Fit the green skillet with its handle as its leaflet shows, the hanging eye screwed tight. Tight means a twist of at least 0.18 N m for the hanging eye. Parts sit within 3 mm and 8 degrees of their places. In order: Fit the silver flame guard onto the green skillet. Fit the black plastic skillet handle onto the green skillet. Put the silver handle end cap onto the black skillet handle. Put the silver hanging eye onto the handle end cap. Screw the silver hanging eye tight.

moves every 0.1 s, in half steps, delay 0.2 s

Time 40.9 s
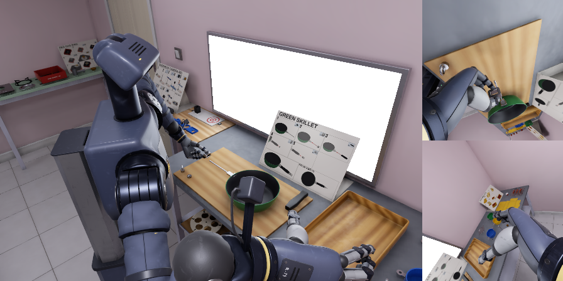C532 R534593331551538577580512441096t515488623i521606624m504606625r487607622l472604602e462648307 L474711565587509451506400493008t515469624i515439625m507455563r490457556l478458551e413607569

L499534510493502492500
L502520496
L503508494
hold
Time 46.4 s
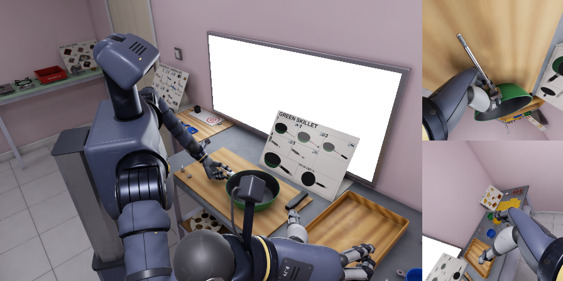C532 R534593331551538577580512441096t515488623i521606624m504606625r487607622l472604602e462648307 L504720531586504449504400499022t515479625i515428626m507456565r490458558l478459552e418629567

Lm500499506r500500504l501503504
Lm500499504r500500502l501501503
Lr500500502
Lr500500502
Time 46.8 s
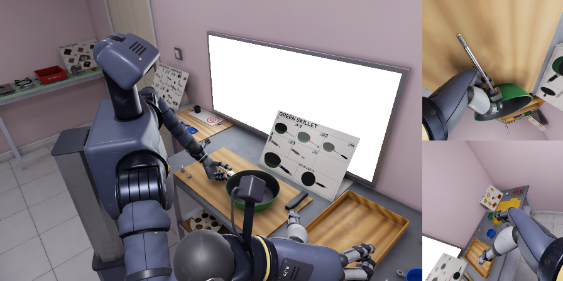C532 R534593331551538577580512441096t515488623i521606624m504606625r487607622l472604602e462648307 L504720531586504449504400499031t515485624i515422626m507457572r490459563l479461557e418629567

Lr500500502l500500501
Lr500501501l500500501
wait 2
Le485510495
Le477514492
Le479514491
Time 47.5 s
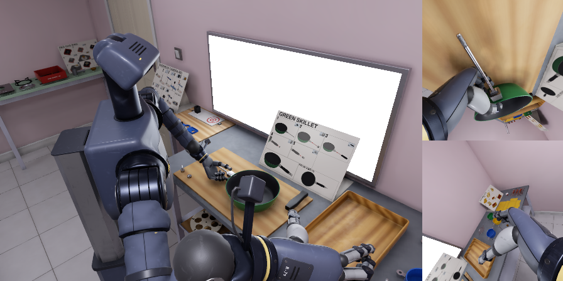C532 R534593331551538577580512441096t515488623i521606624m504606625r487607622l472604602e462648307 L504720531586504448504400499031t515485624i515422626m507457574r490460566l479461559e417629566

Le482512492
Le482514492
Le479514491
Le481514490
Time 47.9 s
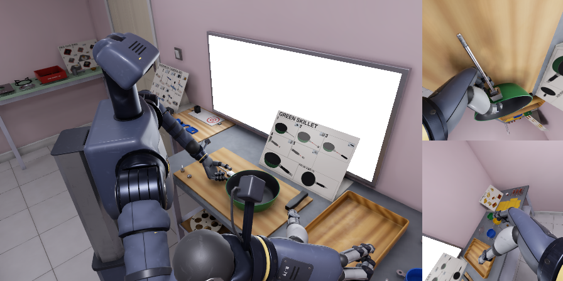C532 R534593331551538577580512441096t515488623i521606624m504606625r487607622l472604602e462648307 L504720531586504449505400499031t515485624i515422626m507457574r490460566l479461559e412632565

Le480516489
Le480516489
Le479518487
Le478520485
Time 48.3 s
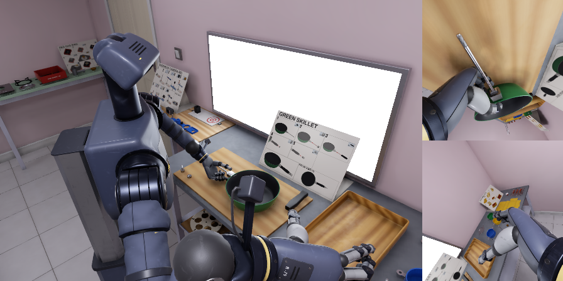C532 R534593331551538577580512441096t515488623i521606624m504606625r487607622l472604602e462648307 L504720531586504449505400499031t515485624i515422626m507457574r490460566l479461559e408636562

Le477522483
Le475526480
Le472530475
Le471534470
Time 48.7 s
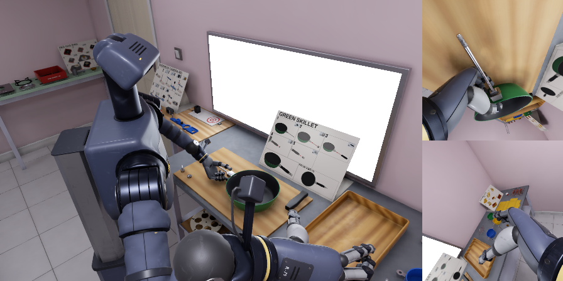C532 R534593331551538577580512441096t515488623i521606624m504606625r487607622l472604602e462648307 L504720531586504449505400499031t515485624i515422626m507457574r490460566l479461559e403640559

Le470538464
Le468546456
Le467554447
L497500499e474542455
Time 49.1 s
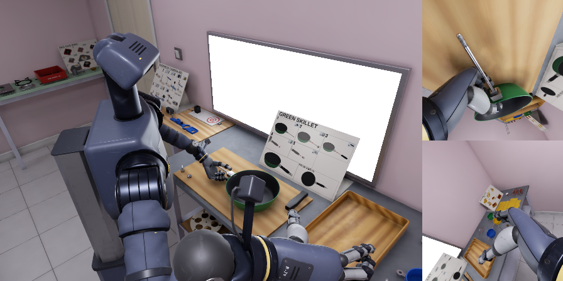C532 R534593331551538577580512441096t515488623i521606624m504606625r487607622l472604602e462648307 L504720531586504448505400499031t515485624i515422626m507457574r490460566l479461559e398646554

L490498499e482516476
L480494498
L468490497
L467474498
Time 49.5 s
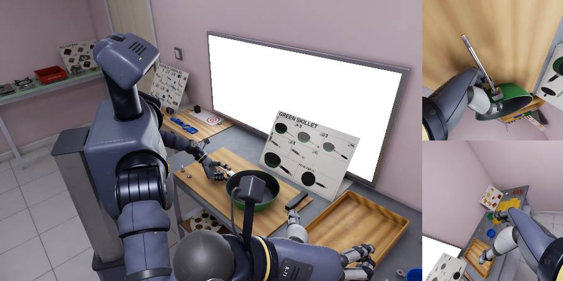C532 R534593331551538577580512441096t515488623i521606624m504606625r487607622l472604602e462648307 L502719531586504449505400499031t515485624i515422626m507457574r490460566l479461559e392653545

L470450496500498500500
L485436495500492504500
L504432491501486509500e504416551
L517442486502482511500e520424551
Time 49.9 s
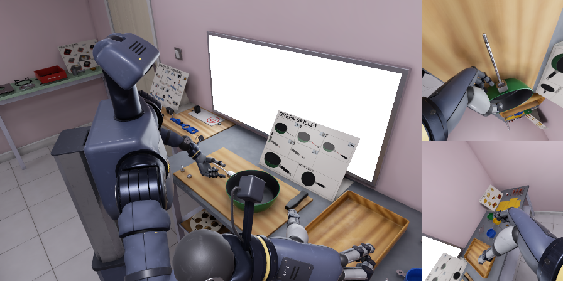C532 R534593331551538577580512441096t515488623i521606624m504606625r487607622l472604602e462648307 L496710531587506451506400499031t515485624i515422626m507457574r490460566l479461559e386643548

L520462482502480511500
L521478484500480512500e504508500
L522484485500478512500e491550473
L520484486502478511500
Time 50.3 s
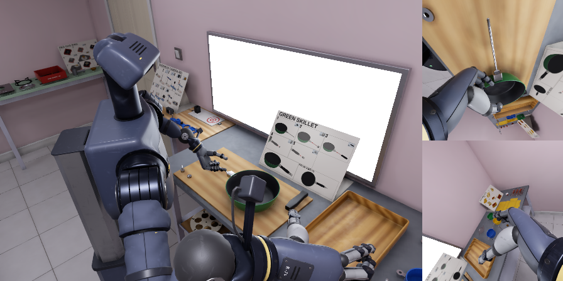C532 R534593331551538577580512441096t515488623i521606624m504606625r487607622l472604602e462648307 L499702528591513461514401499031t515485624i515422626m507457574r490460566l479461559e389632555

L527486482502472515500
L542490473498460524500
L556490465497446532500
L564492463495440535500
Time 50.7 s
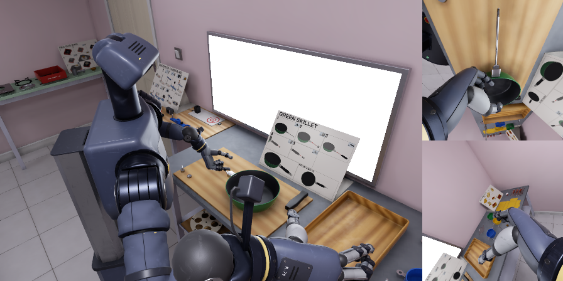C532 R534593331551538577580512441096t515488623i521606624m504606625r487607622l472604602e462648307 L506699524595526484527404504031t515485624i515422626m507457574r490460566l479461559e391653544

L567494464492438535500
L568496461487440533500e664584440
L568498461481440532500e665546458
L568500461478440529500e657512476
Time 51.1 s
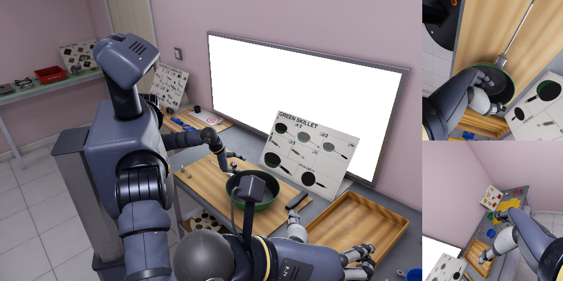C532 R534593331551538577580512441096t515488623i521606624m504606625r487607622l472604602e462648307 L518698518587546518542412522031t515485624i515422626m507457574r490460566l479461559e412672535

L568500466477440527500e642490483
L569500467475440524500e626480483
L568500466470440520500e609472485
L568502466468440516500e592470488
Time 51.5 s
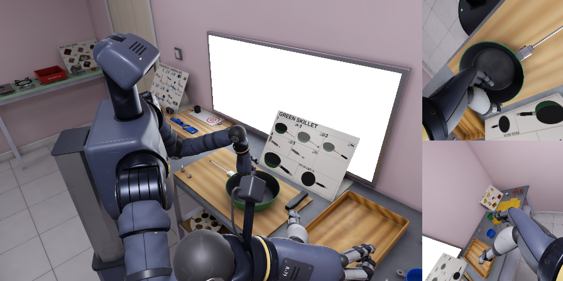C532 R534593331551538577580512441096t515488623i521606624m504606625r487607622l472604602e462648307 L534700510557569544540430559031t515485624i515422626m507457574r490460566l479461559e452676527

L567504468466440513500e577466490
L566508471466438508500e560472488
L566510471465438504500e547486473
L566516471462440499500
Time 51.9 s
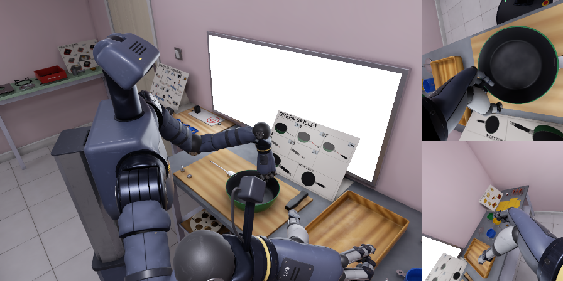C532 R534593331551538577580512441096t515488623i521606624m504606625r487607622l472604602e462648307 L545701504531583546518448584031t515485624i515422626m507457574r490460566l479461559e466671525

L566522471462440494500
L563530473465440492500
L561536474468442488500
L558544476470444485500e492512482
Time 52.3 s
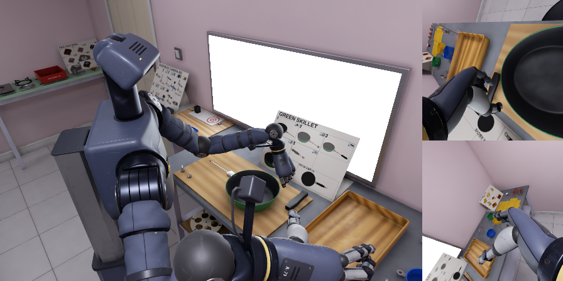C532 R534593331551538577580512441096t515488623i521606624m504606625r487607622l472604602e462648307 L559705497513594531477472593031t515485624i515422626m507457574r490460566l479461559e475669518

L549548481475450484500e488508500
L536548486480462486500e487510498
L523544491487474489500e488510495
L511530496493486492500e492506502
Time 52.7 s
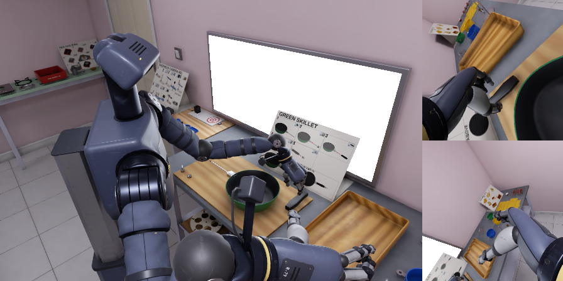C532 R534593331551538577580512441096t515488623i521606624m504606625r487607622l472604602e462648307 L571714491512598516441494581031t515485624i515422626m507457574r490460566l479461559e476671513

L504516500e495500507
L501508502
hold
hold
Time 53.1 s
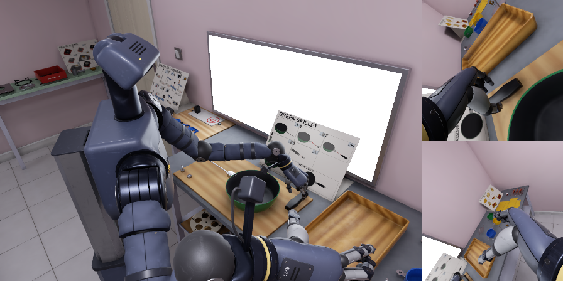C532 R534593331551538577580512441096t515488623i521606624m504606625r487607622l472604602e462648307 L573720490514598513434500575031t515485624i515422626m507457574r490460566l479461559e475672513

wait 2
L500504500
L500510500500498500500
L500520500
L501526502
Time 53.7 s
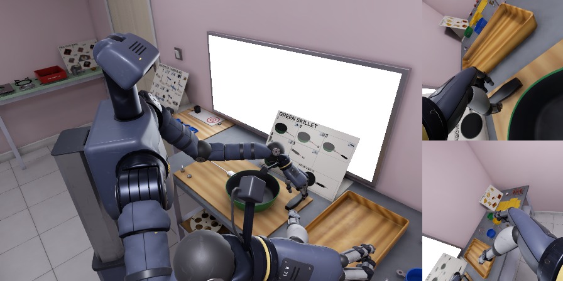C532 R534593331551538577580512441096t515488623i521606624m504606625r487607622l472604602e462648307 L573721490515598513434500575031t515485624i515422626m507457574r490460566l479461559e474672513

L503528501
L500524500e502498503
L500518500e502496511
Le502496511
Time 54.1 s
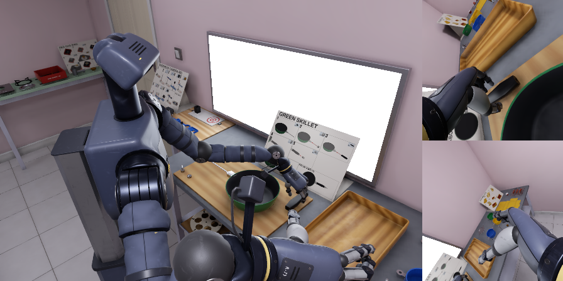C532 R534593331551538577580512441096t515488623i521606624m504606625r487607622l472604602e462648307 L574726490514598513433500575031t515485624i515422626m507457574r490460566l479461559e475672512

L501504502
hold
hold
L499498498
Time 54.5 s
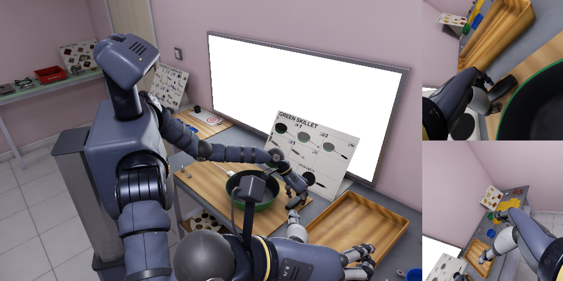C532 R534593331551538577580512441096t515488623i521606624m504606625r487607622l472604602e462648307 L574728491514598513433500575031t515485624i515422626m507457574r490460566l479461559e475671513

hold
hold
Lt500496500i500505500
Lt500495500i500506500
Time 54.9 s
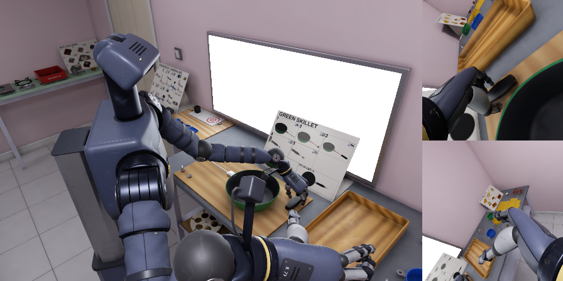C532 R534593331551538577580512441096t515488623i521606624m504606625r487607622l472604602e462648307 L574728490515598513433500575031t515485624i515422626m507457574r490460566l479461559e475671513

Lt500495500
Lt500495500i500506500
Lt500496500i500506500
Lt500496500i500506500
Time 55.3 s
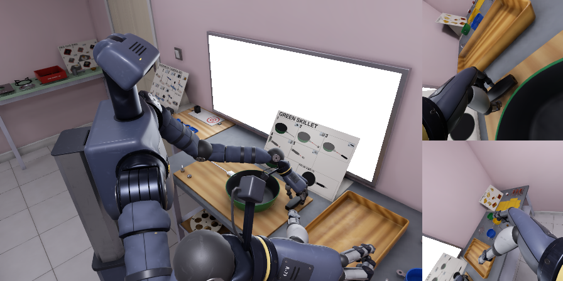C532 R534593331551538577580512441096t515488623i521606624m504606625r487607622l472604602e462648307 L574728490514598513433500575023t515480624i515428626m507457574r490460566l479461559e475671513

Lt500496500i500501500
Lt500499499i500503499
Lt500494499i500508498m500500499r500500499l500500499
Lt501489497i502514496m500500497r500500497l500500497
Lt501485497i502516496l501500497
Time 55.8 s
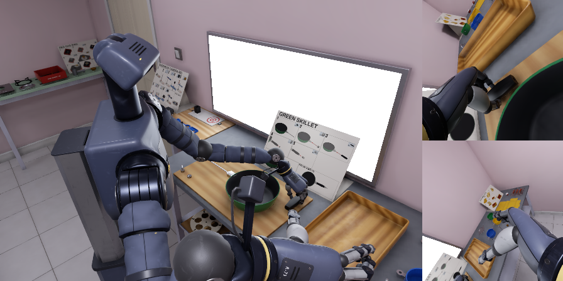C532 R534593331551538577580512441096t515488623i521606624m504606625r487607622l472604602e462648307 L574728490514598513433500575019t515478624i515431626m507457574r490460566l479461559e475671513

Li502514496m500500497r500500497
Lt501485497m500500497r500500497l501499498
Lm500500497l501499498
Lm500500497r500500497l500500498
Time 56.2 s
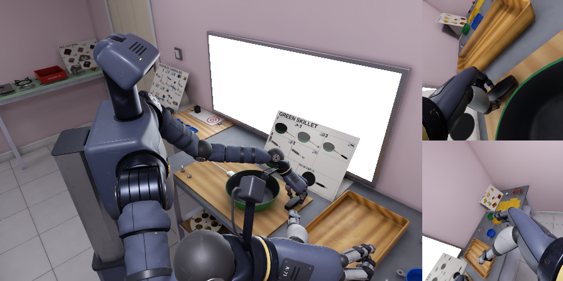C532 R534593331551538577580512441096t515488623i521606624m504606625r487607622l472604602e462648307 L574728490514598513433500575017t515477624i515434625m507456571r490460563l479461556e475671513

Lm500500497r500500497l500500498
L500494500
L500484500m500500497r500499498l500499498
L501464502
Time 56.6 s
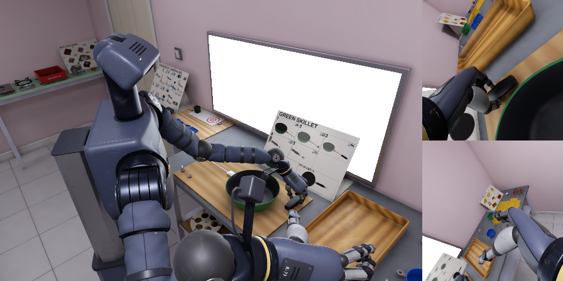C532 R534593331551538577580512441096t515488623i521606624m504606625r487607622l472604602e462648307 L574728490514598513433500575017t515477624i515434625m507456567r490460560l479461554e475671513

L499444503
L491426508502502499500m500499498r500499499l500499499
L478418515500508500500
L459426533500518500500
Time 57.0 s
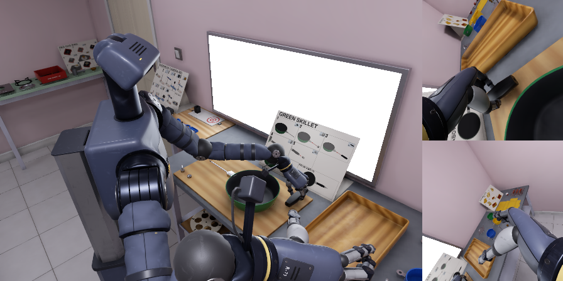C532 R534593331551538577580512441096t515488623i521606624m504606625r487607622l472604602e462648307 L574721491515598513433500575017t515477624i515434625m507456564r490459558l479460552e475671515

L439442551500526500500r499499499l500499499
L422466568498532501500
L412482576498538501500
L407492579501540502500
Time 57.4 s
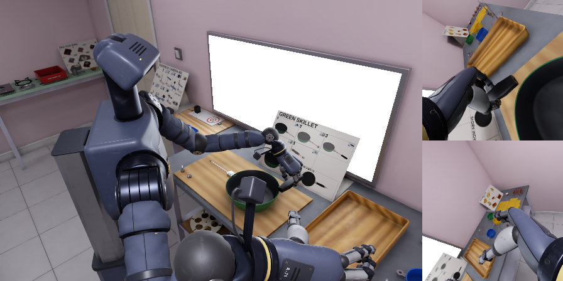C532 R534593331551538577580512441096t515488623i521606624m504606625r487607622l472604602e462648307 L564705499517598511445500584018t515477624i515434625m507455563r490458557l478458551e466669529

L405496580501540502500
L405498580498540501500
L407498579498540501500
L407498579500540500500
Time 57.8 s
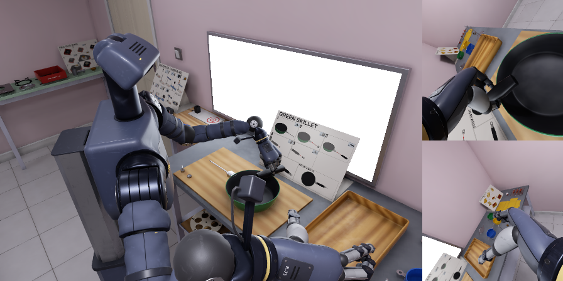C532 R534593331551538577580512441096t515488623i521606624m504606625r487607622l472604602e462648307 L544703515520598507471499596018t515477624i515434625m507455563r490458556l478458551e451665543

L407500579500540500500
L407504579499540503500
L408506581499540503500e452468530
L408508581500540500500
